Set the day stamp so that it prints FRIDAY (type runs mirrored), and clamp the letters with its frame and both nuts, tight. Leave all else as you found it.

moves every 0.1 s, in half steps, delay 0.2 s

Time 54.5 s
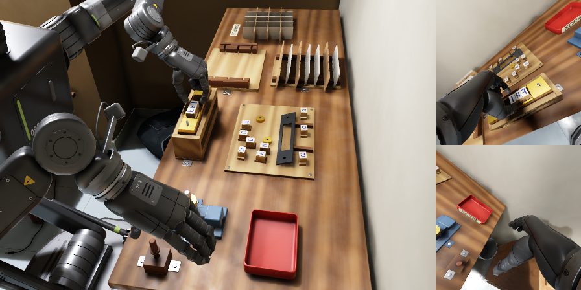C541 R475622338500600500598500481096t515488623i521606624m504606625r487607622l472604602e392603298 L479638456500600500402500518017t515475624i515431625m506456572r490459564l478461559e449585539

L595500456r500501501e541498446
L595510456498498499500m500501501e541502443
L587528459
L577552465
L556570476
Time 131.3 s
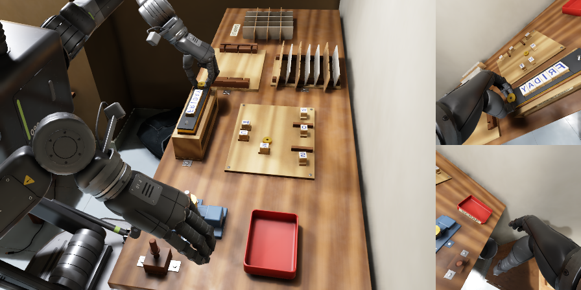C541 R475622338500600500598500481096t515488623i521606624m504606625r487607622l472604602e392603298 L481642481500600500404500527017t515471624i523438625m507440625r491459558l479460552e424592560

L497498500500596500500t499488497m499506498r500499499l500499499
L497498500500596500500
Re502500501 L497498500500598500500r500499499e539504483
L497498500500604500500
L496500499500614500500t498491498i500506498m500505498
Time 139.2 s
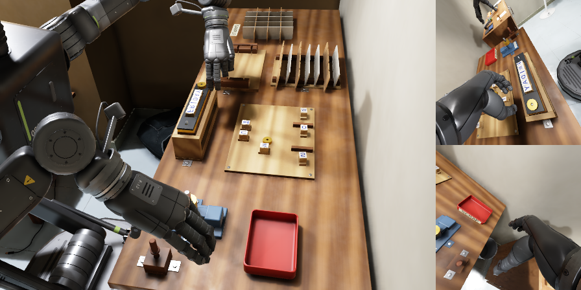C541 R475622338500600500598500481096t515488623i521606624m504606625r487607622l472604602e392603298 L492637471500600500492500600034t514477624i524429626m506429625r490460564l479461556e439593551

L571498437500430497500e541450446
L572504440501430498500l500500501
L575510439500430497500
L571524441498428499500
L561544449498428499500
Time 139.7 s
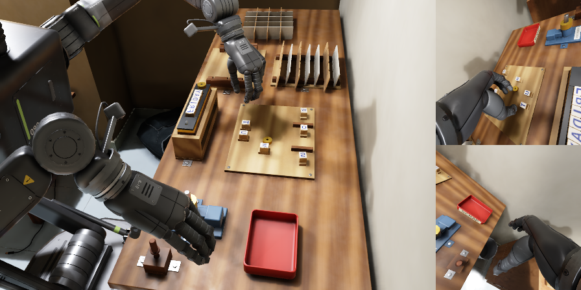C541 R475622337500600500598500481096t515488623i521606624m504606625r487607622l472604602e392602298 L513638454499600500431499573034t514478624i524429626m506429625r490460566l479462559e451581535

L550560458501430498500
L533572472501434498500
L520572485500440497500e538524440
L508558496500460497500
L500534500501482498500
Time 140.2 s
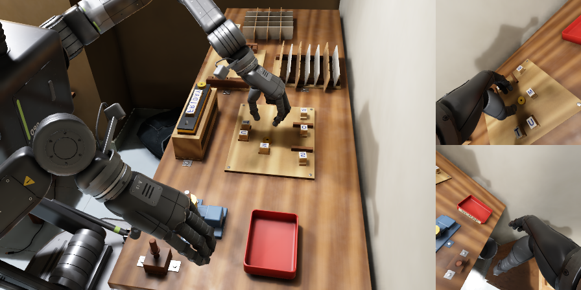C541 R475622337500600500598500481096t515488623i521606624m504606625r487607622l472604602e392602298 L524652444499600500403499523034t514478624i524429626m506429625r490460566l479462559e462580516

L497512503500496500500
L497504503
L499500502
hold
hold
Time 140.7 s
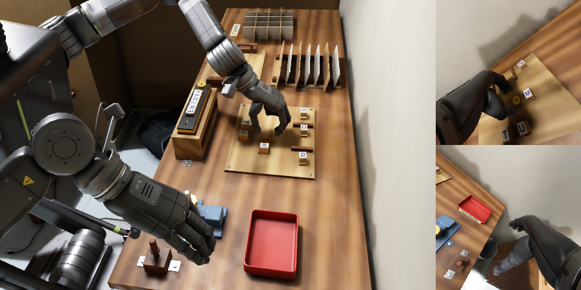C541 R475622337500600500598500481096t515488623i521606624m504606625r487607622l472604602e392602298 L524657444500600500401500516034t514478624i524429626m506429625r490460566l479462559e464582514

hold
hold
hold
hold
L499498504
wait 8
L497508500
L497520500
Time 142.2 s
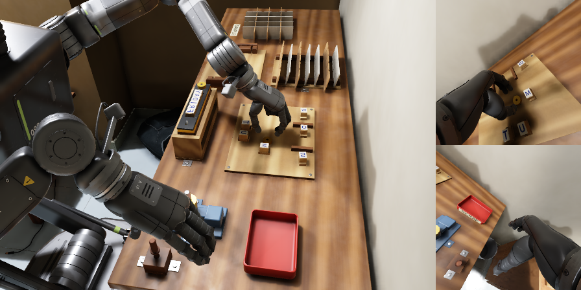C541 R475622337500600500598500481096t515488623i521606624m504606625r487607622l472604602e392602298 L524657444500600500401500516034t514478624i524429626m506429625r490460566l479462559e464582514

L497530500
L499530502t501497500i500505499m500503500
L499524502t501495500i500507499m500505500
L499516502i500506500m500505500
Lt500496500i500504500m500505500
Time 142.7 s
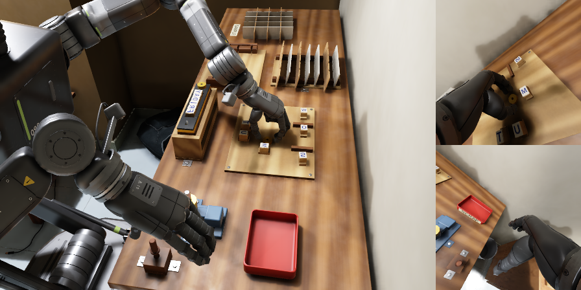C541 R475622337500600500598500481096t515488623i521606624m504606625r487607622l472604602e392602298 L524663444499600500401500516030t515476624i524431625m506431625r490460566l479462559e465585514

Lt500496500i500504500m500505500
Lt500495500i500505500m500505500
Lt500495500i500505500m500505500
L499502502t500498500i500501500m500501500
Lt500494498i499501499m500502499r500500499l500499500
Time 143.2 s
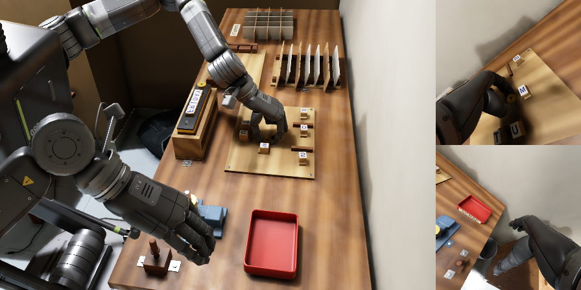C541 R475622337500600500598500481096t515488623i521606624m504606625r487607622l472604602e392602298 L524665444500600500401500516019t515472625i524439626m506438626r490460566l479462559e465586513

Lt501489497i499503499m500503498r500500497l500499498
Lt501486496i499505498m500505497l501500497
Lr500500497l501499497
L499490502i499506498m500506498r500500497l501499497
L499470502500498500500r500500497
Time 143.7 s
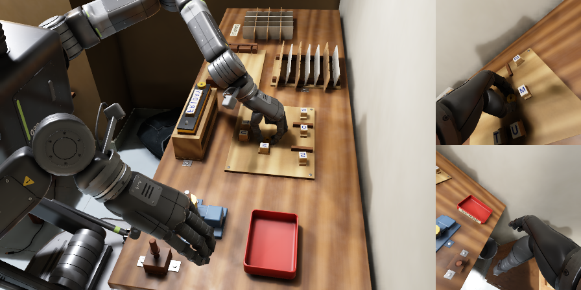C541 R475622337500600500598500481096t515488623i521606624m504606625r487607622l472604602e392602298 L524665444500600500401500516017t515471624i524439625m506439625r490460563l479461557e465587513

L497444500501482498500r500500497l500500498e493468492
L493422502501456498500e493452474
L487414500500436500500r500499497l500500498e497448456
L481414498500428500500e496448448
L471418497500428500500e495450442
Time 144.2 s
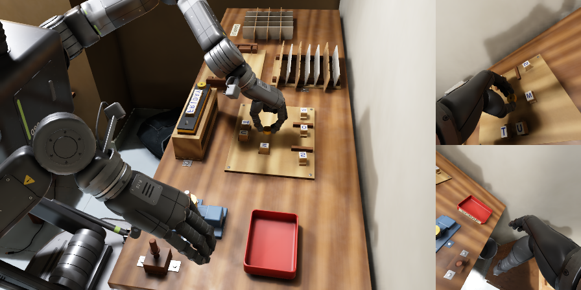C541 R475622337500600500598500481096t515488623i521606624m504606625r487607622l472604602e392602298 L523651444500600500400500490017t515471624i524439625m506439625r490460559l479460553e464579509

L458426497500428500500r500499498l500499499e492454442
L447432496500426500500e492460442
L435444494502426501500e490464446
L425458494502426501500r499499499l500499499e490468446
L418472493502426501500
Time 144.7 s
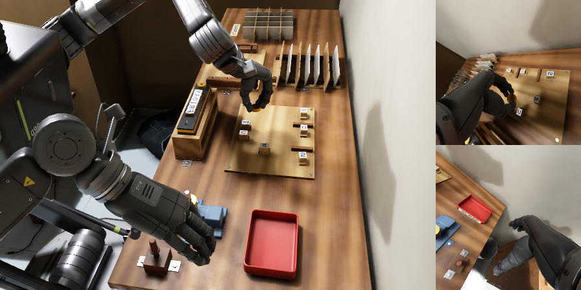C541 R475622337500600500598500481096t515488623i521606624m504606625r487607622l472604602e392602298 L513634442500600500426500433017t515471624i524439625m506439625r490458557l478459552e462567496

L415484493500428500500
L413494494499426502500e486476453
L413498494499426502500e484474456
L412498491500426503500e488482464
L414498492500428503500e484478466
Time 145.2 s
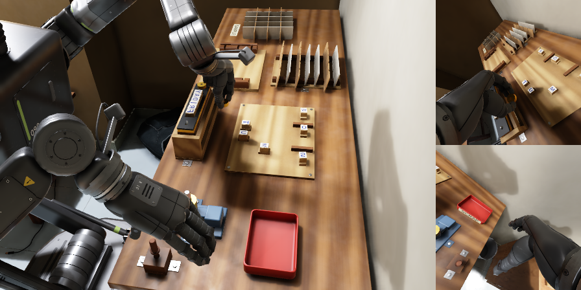C541 R475622337500600500598500481096t515488623i521606624m504606625r487607622l472604602e392602298 L494630441501600500474500404017t515471624i524439625m506439625r490458556l478458551e459562488

L415502493500432503500e445436438
L430504495499442502500e421418423
L454504496500462500500e434440439
L477508500499484502500e470478468
L492508504499496502500
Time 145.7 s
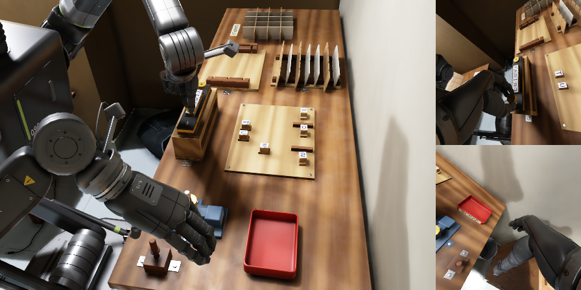C541 R475622337500600500598500481096t515488623i521606624m504606625r487607622l472604602e392602298 L475631439500600500529500404017t515471624i524439625m506439625r490458556l478458551e449550475

hold
hold
hold
hold
hold
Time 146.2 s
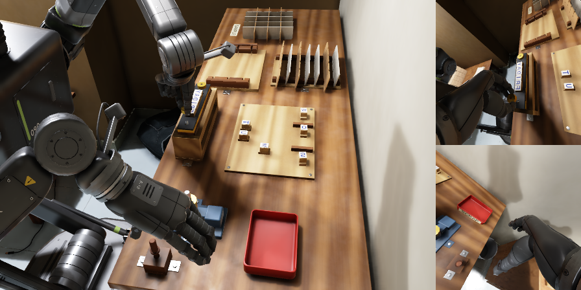C541 R475622337500600500598500481096t515488623i521606624m504606625r487607622l472604602e392602298 L473632439500600500533500405017t515471624i524439625m506439625r490458556l478458551e445547471

hold
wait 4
L496506502
L496514502e500504490
L496524502e503506484
L499528502t502488497e504508483
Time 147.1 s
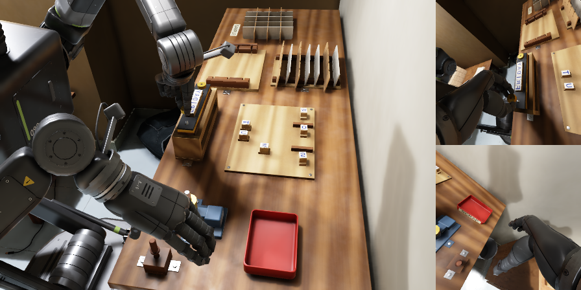C541 R475622337500600500598500481096t515488623i521606624m504606625r487607622l472604602e392602298 L473633439500600500532500405017t515471624i524439625m506439625r490458556l478458551e445547470

L496526502e504508485
L497520503e504508488
L497510503e503504493
L499506502e502504494
L499504502e502504494
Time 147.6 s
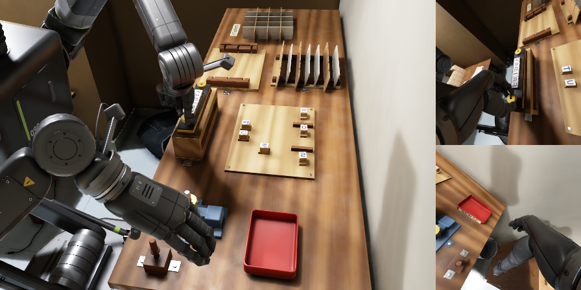C541 R475622337500600500598500481096t515488623i521606624m504606625r487607622l472604602e392602298 L473639439500600500533500405017t516471624i524439625m506439625r490458556l478458551e445549468

L499504502e501504496
L499504502e501502496
L497504503
hold
hold
